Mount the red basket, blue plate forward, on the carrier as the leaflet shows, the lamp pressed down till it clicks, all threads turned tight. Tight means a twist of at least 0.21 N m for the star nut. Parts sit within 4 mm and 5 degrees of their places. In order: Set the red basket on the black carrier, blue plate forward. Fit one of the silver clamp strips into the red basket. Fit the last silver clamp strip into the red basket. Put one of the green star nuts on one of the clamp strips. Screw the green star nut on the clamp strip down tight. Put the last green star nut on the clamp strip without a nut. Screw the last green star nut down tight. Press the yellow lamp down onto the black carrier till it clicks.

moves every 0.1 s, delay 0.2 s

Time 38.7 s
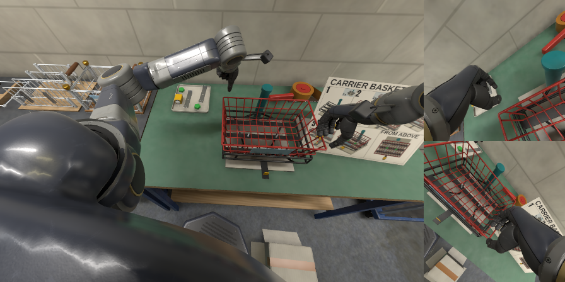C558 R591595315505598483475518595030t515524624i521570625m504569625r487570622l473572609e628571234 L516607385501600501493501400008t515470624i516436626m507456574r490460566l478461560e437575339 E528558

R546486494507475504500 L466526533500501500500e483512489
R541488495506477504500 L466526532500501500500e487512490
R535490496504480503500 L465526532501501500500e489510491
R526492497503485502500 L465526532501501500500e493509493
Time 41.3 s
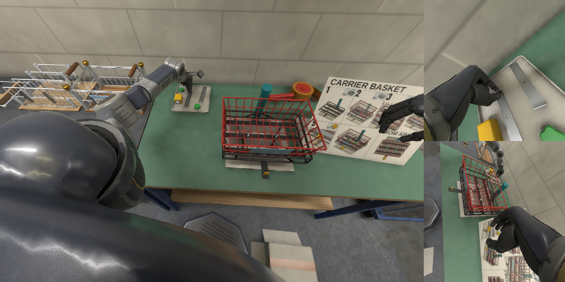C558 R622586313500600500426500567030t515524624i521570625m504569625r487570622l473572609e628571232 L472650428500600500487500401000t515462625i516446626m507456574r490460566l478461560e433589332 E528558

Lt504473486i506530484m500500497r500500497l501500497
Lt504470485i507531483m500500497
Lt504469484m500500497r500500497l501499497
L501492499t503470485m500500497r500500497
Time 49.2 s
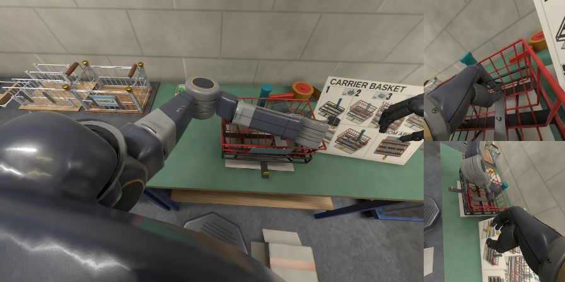C558 R622586313500600500426500567030t515524624i521570625m504569625r487570622l473572609e628571232 L567626354504595530518528406000t515465624i516445625m507455563r489457556l478459551e494577335 E528558

L475470499498502500500m500500504e479485513
L467466503497503500500m500499504r500500504l500500502e468484516
L461466507496504501500m500500502r500500502
L458468513496504501500m499500502r500500502
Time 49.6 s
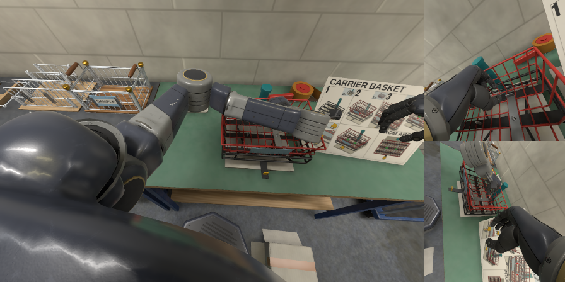C558 R622586313500600500426500567030t515524624i521570625m504569625r487570622l473572609e628571232 L559614354505596528516526405007t515469624i515437625m507456570r490460563l478460556e484571341 E528558

L458472518496504501500m499500502r500500502l501500502
L458478525496505501500m500500502e449488506
L460484531496505501500m500500502e448489502
L461492536496504501500e451497497
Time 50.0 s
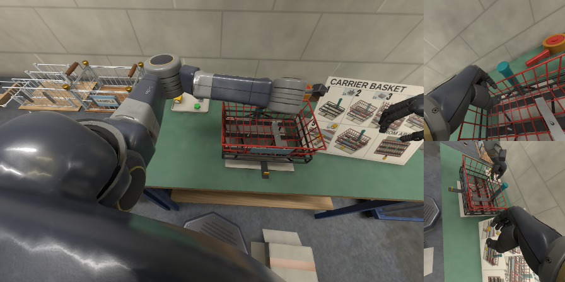C558 R622586313500600500426500567030t515524624i521570625m504569625r487570622l473572609e628571232 L541601360506597521510521403007t515469624i515437625m506456572r490460565l478460558e463566345 E528558

L462500538496504502500l500501501e454500494
L463509537496504501500e458505491
L464517534497504501500e461512488
L466524531497505501500e467514487
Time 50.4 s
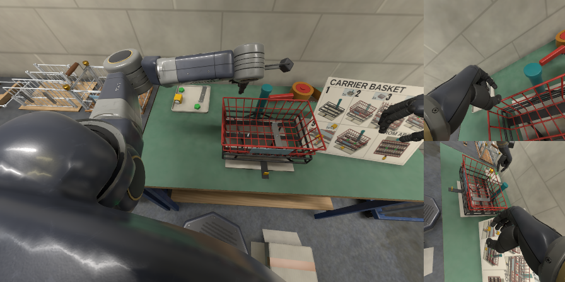C558 R622586313500600500426500567030t515524624i521570625m504569625r487570622l473572609e628571232 L524599376505599515502515401007t515469624i515437625m506456574r490459566l478461559e442565342 E528558

L467530528497505501500e473514487
L468534526497504501500e478516487
L469535525497503501500e481516487
L470536524497504501500e487515489
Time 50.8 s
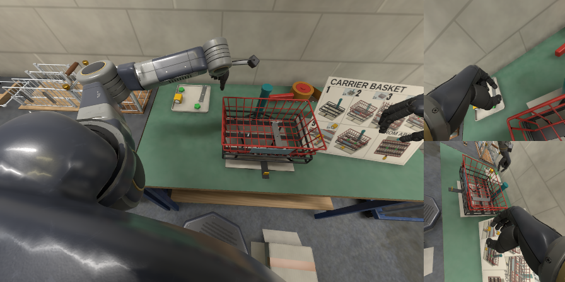C558 R622586313500600500426500567030t515524624i521570625m504569625r487570622l473572609e628570232 L509611390504600509495509401007t515469624i515437625m506456574r490459566l478461559e429572336 E528558

L472537523498504501500e490515490
L472538523498504502500e494514492
L473537523498503502500e497512494
L477534519498503501500e500511496
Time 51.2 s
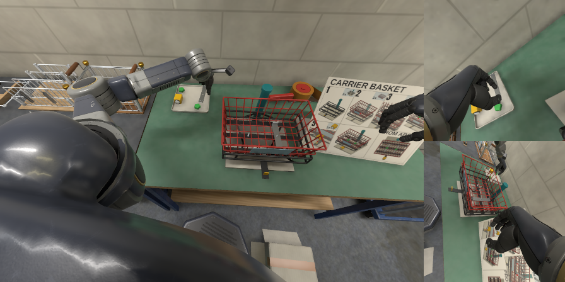C558 R622586313500600500426500567030t515524624i521570625m504569625r487570622l473572609e628571232 L496628400502600504489504401007t515469624i515437625m506456574r490459566l478461560e423578331 E528558

L483530514e503510498
L490522509499501500500e504508499
L495514504
L498506500
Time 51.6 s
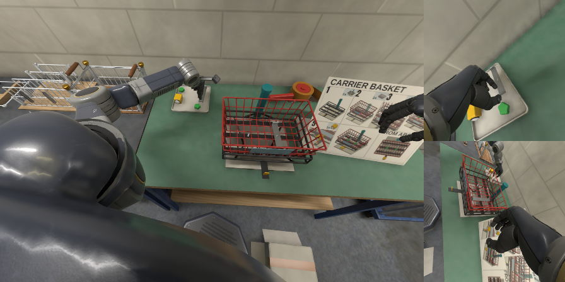C558 R622586313500600500426500567030t515524624i521570625m504569625r487570622l473572609e628571232 L487643408500600501485501401007t515469624i515437625m506456574r490459566l478461560e424583330 E528558

L499501499
hold
hold
L500504499t500496500i500504500
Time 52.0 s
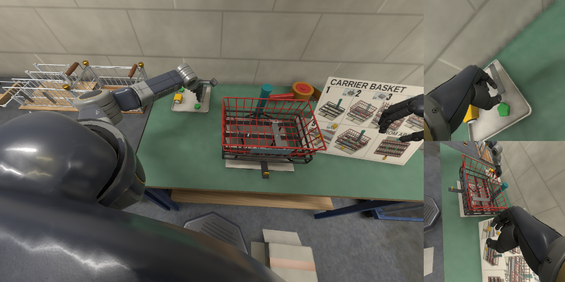C558 R622586313500600500426500567030t515524624i521570625m504569625r487570622l473572609e628571232 L486646409500600500485500401007t515469624i515437625m506456574r490459566l478461560e424584330 E528558

L501509499500501501500
L502510498i500504500
L501508498t500497500i501505500
L500504499t500497500
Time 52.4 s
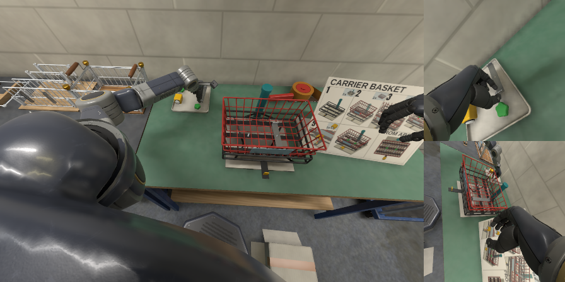C558 R622586313500600500426500567030t515524624i521570625m504569625r487570622l473572609e628571232 L487649409499600500484500401002t515466624i516441625m506456574r490459566l478461560e425585330 E528558

Lt500497500i501505500
L500500499t499497500i500505500
Lt499497500i500505500
Lt500497500i500501500
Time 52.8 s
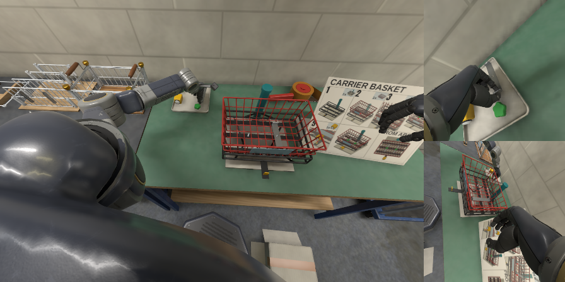C558 R622586313500600500426500567030t515524624i521570625m504569625r487570622l473572609e628571232 L487650409500600500484500401000t515462624i516446626m506456574r490459566l478461560e425586329 E528558

Lt501496499i501506498
Lt502485494i503518492m500500498r500500498l501499498
L499499499t503473488i505527486m500500497r500500497
L499496499t504469484i504527484m500500497l501499497
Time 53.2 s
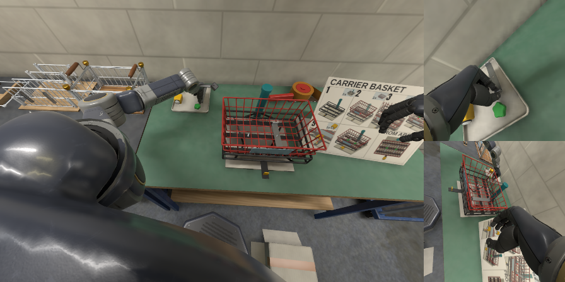C558 R622586313500600500426500567030t515524624i521570625m504569625r487570622l473572609e628571232 L487650409500600500484500401000t515463625i519450625m506456574r490459566l478461559e425586329 E528558

L500492499t503465483i501527484m500500497r500500497
L500487499t505466484i504529483m500500497r500500497l501500498
L500483499t507468485m500500497l500500498
L500481497i506531483m500500497r500500497l500500498e497490503
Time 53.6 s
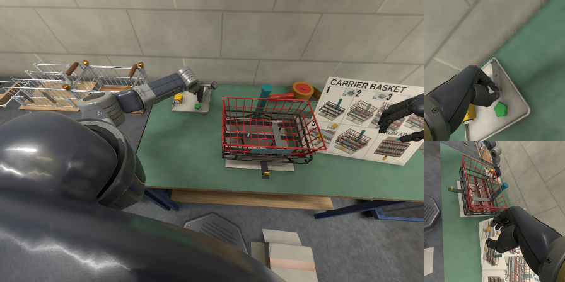C558 R622586313500600500426500567030t515524624i521570625m504569625r487570622l473572609e628571232 L487647409500600500484500401000t513460624i517449625m506456570r490459562l479460556e425585330 E528558

L500480493500499500500e496489502
L500474485500498500500t507471486m500500497r500499497l500499498e492489499
L501466477500497500500e489488497
L504463468500497500500m500500497r500499497l500499498e489487497
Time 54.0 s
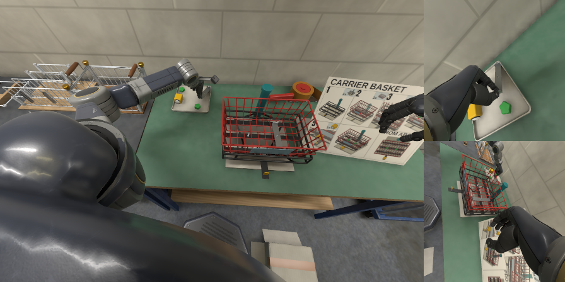C558 R622586313500600500426500567030t515524624i521570625m504569625r487570622l473572609e628571232 L487638406500600500486500401000t513458623i517448626m506456566r490459559l478460554e422580329 E528558

L508461463500497500500e490485498
L512462461500497500500t510470485m500499498r500499498l500499498e497485502
L515463461500497500500e502486505
L517464461e504484507
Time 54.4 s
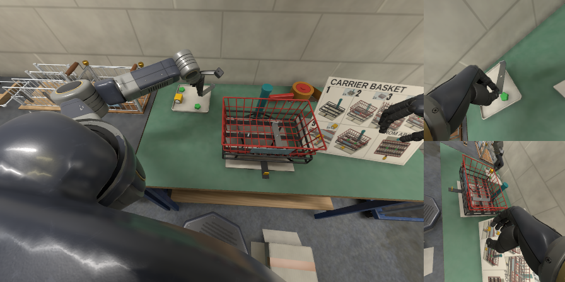C558 R622586313500600500426500567030t515524624i521570625m504569625r487570622l473572609e629571232 L491621391500600501491501400000t512458623i517449626m506456563r490458556l478459551e417574328 E528558

L518465460500499500500e510483510
L519466459499498500500e515481513
L519467459499498500500
L520469458499498500500
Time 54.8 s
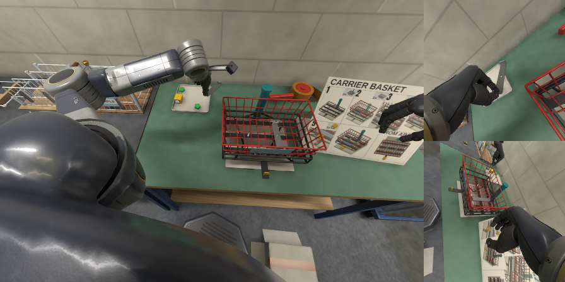C558 R622586313500600500426500567030t515524624i521570625m504569625r487570622l473572609e628570232 L498606374499600501494501400000t512458623i517449626m506455563r490458556l478458551e420566332 E528558

L521471456e527479516
Re500499500 L523476454499499500500t512470485r500499500e530465516
L525481453499498500500e535453513
L529489453e542448509
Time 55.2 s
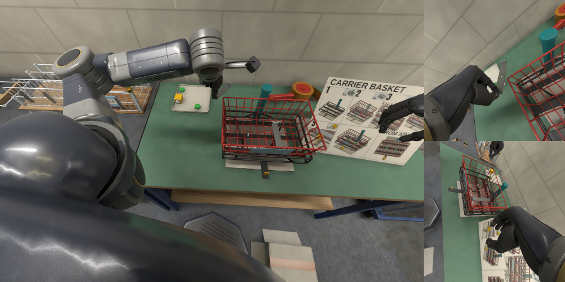C558 R622587313500600500426500567030t515524624i521570625m504569625r487570622l473572609e628571232 L508594355499600501496501400000t512458623i517449626m506455563r490458556l478458551e430556338 E528558

L532497455498499500500e550456506
L534510461498499500500e554477507
L535522469497498500500e556495506
L533532478497498500500e550499503
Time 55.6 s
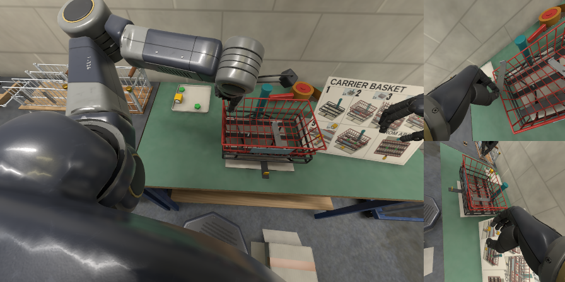C558 R622586313500600500426500567030t515524624i521570625m504569625r487570622l473572609e628570232 L521593336499600499498499400000t512459624i517449626m506455563r490457556l478458551e451538342 E528558

L530538485497499500500e543506501
L524538491t513470485e533517502
L517535495498500499500e522521502
L509526498e514515500
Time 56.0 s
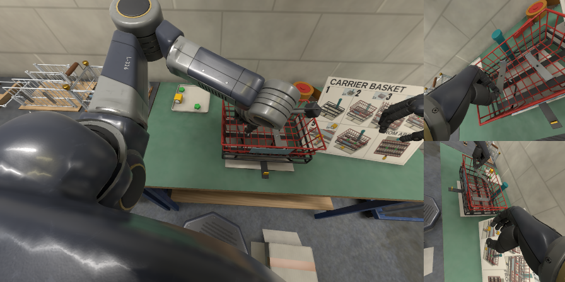C558 R622586313500600500426500567030t515524624i521570625m504569625r487570622l473572609e628570232 L535609329498600495500495400000t512459624i517449626m506455563r490457556l478458551e470542343 E528558

L502516499
L499507499
hold
Lt514469484
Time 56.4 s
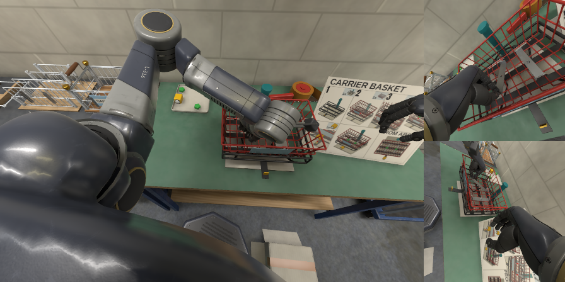C558 R622586313500600500426500567030t515524624i521570625m504569625r487570622l473572609e628570232 L538618328499600494500494400000t512459624i517449626m506455563r490457556l478458551e474546344 E528558

hold
hold
L499499500501498500500
L499500500502496500500
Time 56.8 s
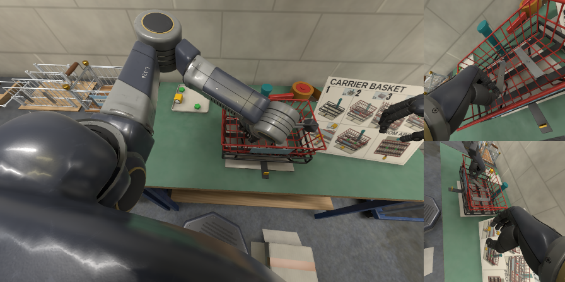C558 R622586313500600500426500567030t515524624i521570625m504569625r487570622l473572609e628570232 L538618328499600494500494400000t513459624i517449626m506455563r490457556l478458551e474546344 E528558

L499501499502494500500
L499501499502491500500
L499502499503489500500
L498502499504489500500
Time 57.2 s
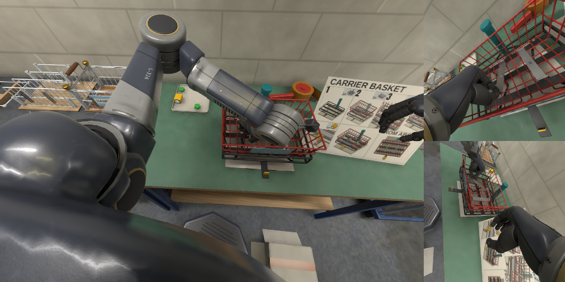C558 R622586313500600500426500567030t515524624i521570625m504569625r487570622l473572609e628570232 L538618328499600496510496401000t513459624i517449626m506455563r490457556l478458551e477547343 E528558

L498502499504488500500t515469484i507530484e514495496
L499502499503488500500e517488493
L499501499503490500500e514490494
L499501499503492500500e511492495
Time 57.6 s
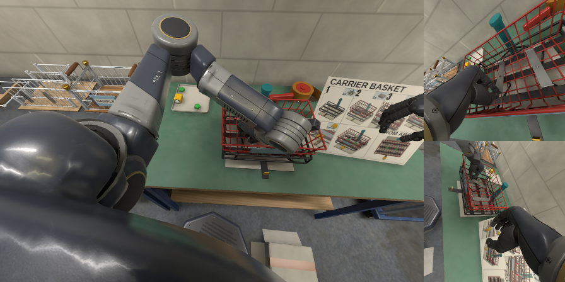C558 R622586313500600500426500567030t515524624i521570625m504569625r487570622l473572609e628570232 L538619328499600501528502404000t514459624i517448626m506455563r490457556l478458551e484546341 E528558

L499500500502494500500
L499500499501496500500t504470485e506496497
Lt494476488i507530484e503495498
hold
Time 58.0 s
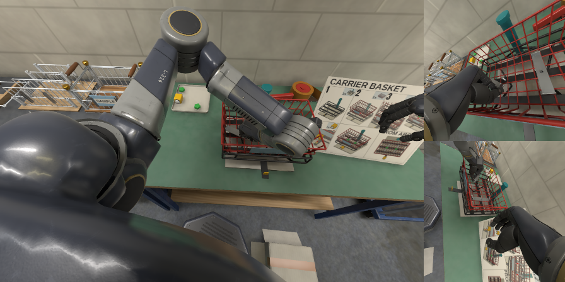C558 R622586313500600500426500567030t515524624i521570625m504569625r487570622l473572609e628570232 L538620328499600504537505407000t530454622i517450625m506455563r490457556l478458551e488543339 E528558

Lt491477489i507530483
hold
Lt490476488i507530483
L498502500
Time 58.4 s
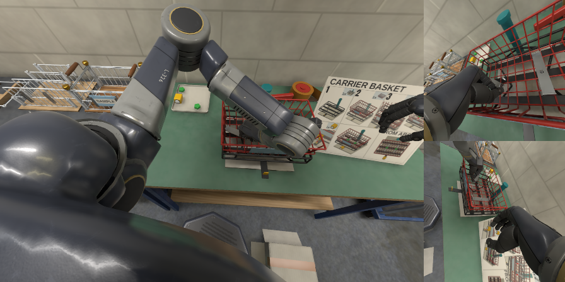C558 R622586313500600500426500567030t515524624i521570625m504569625r487570622l473572609e628570232 L538620328499600504537505407000t530455623i517451625m506455563r490457556l478458551e488543339 E528558

L499505500t488475487
L500507500
L500509500
L500510500t487475487
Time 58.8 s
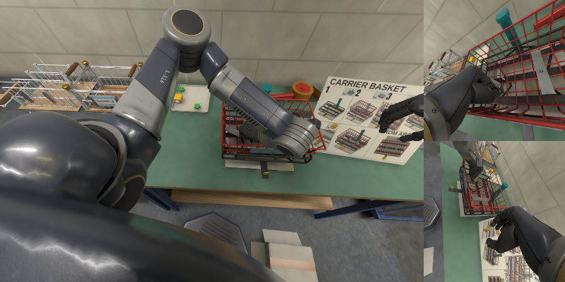C558 R622586313500600500426500567030t515524624i521570625m504569625r487570622l473572609e628570232 L539622329499600504537505407000t529456623i517451625m506455563r490457556l478458551e489544339 E528558

L501509500t486474487i506531482
L501509500
L500508500t485474487
L500506499
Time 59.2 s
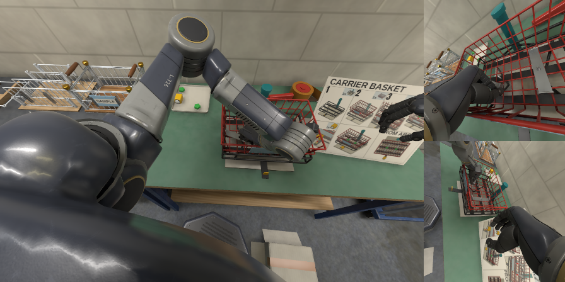C558 R622586313500600500426500567030t515524624i521570625m504569625r487570622l473572609e628570232 L540626329498600505537505407000t528455623i517451625m506455563r490457556l478458551e490547339 E528558

L500505499t483475487
L500503499
Lt482475486i506532481
hold
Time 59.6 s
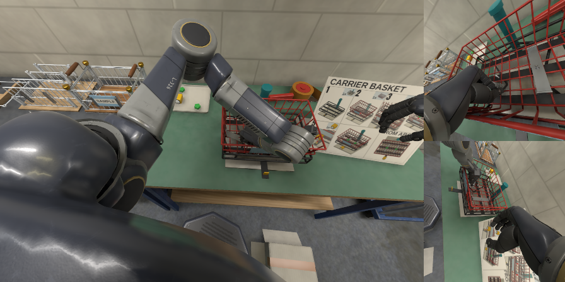C558 R622586313500600500426500567030t515524624i521570625m504569625r487570622l473572609e628570232 L540628329498600505537505407000t528455623i517451625m506455563r490457556l478458551e491548339 E528558

Lt481475486
L499500500500500500500
hold
hold
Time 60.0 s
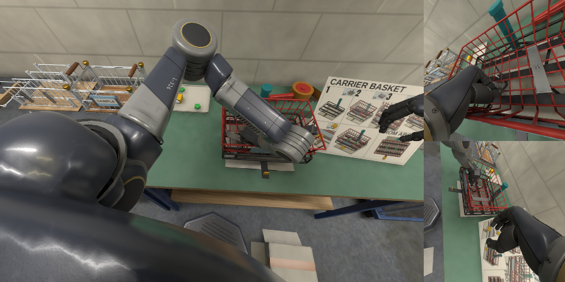C558 R622586313500600500426500567030t515524624i521570625m504569625r487570622l473572609e628570232 L540628329498600505537505407000t527456623i517451625m506455563r490457556l478458551e491548339 E528558

Lt481475486i507533480
L498499499500500500500
hold
L499500500
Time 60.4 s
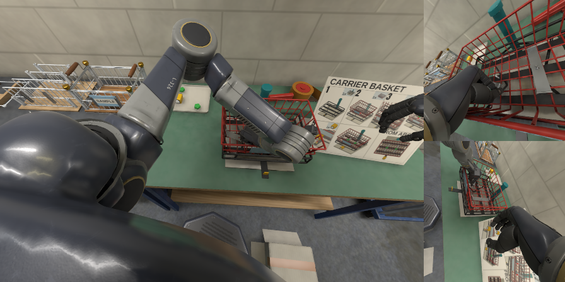C558 R622586313500600500426500567030t515524624i521570625m504569625r487570622l473572609e628570232 L540628329498600505536506407000t527456623i517451625m506455563r490457556l478458551e491548339 E528558

hold
hold
hold
L499501499498499499500t492485494i504520491
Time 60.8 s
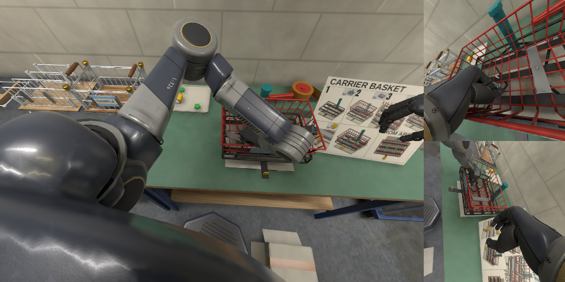C558 R622586313500600500426500567030t515524624i521570625m504569625r487570622l473572609e628570232 L540628329498600505536506407000t527456623i517451625m506455563r490457556l478458551e491548339 E528558

L499503498496499499500t499499500i501502500
L499503499495499499500t500502500i499498501
L499502499495500500500t499503500
L499503499495500500500t497503500i499496501
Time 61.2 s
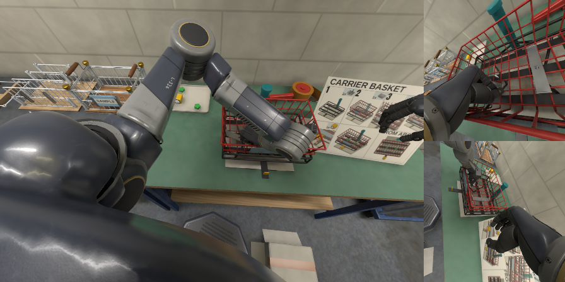C558 R622586313500600500426500567030t515524624i521570625m504569625r487570622l473572609e628570232 L540628329499600501538501407000t530457623i517450625m506455563r490457556l478458551e490549340 E528558

L499502500495500500500t495507500i499490500m500501502r500501502l500501501
L499499500t490514501i498484499m500501506r500502504l500502504
L498496500t489513501i498483498m500502507r500501503l501503504
L498490500t492506501i498486499m500502505r500501506l501501505
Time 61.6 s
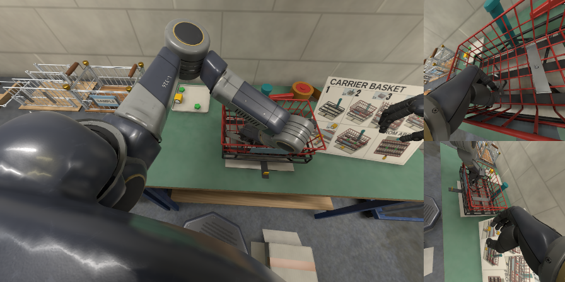C558 R622586313500600500426500567030t515524624i521570625m504569625r487570622l473572609e628570232 L540628329499600495537496407000t524465624i516443625m506456565r490458558l478459552e487549340 E528558

L499486500t496500500i500498500m500501504r500501505
L499485500500503500500t498498500i500503501r500500504l500500502
L499485501500507500500i501505501m500500502r500500502l500500502e494487500
L499488502500514500500i500504501m500500502r500500502e490487501
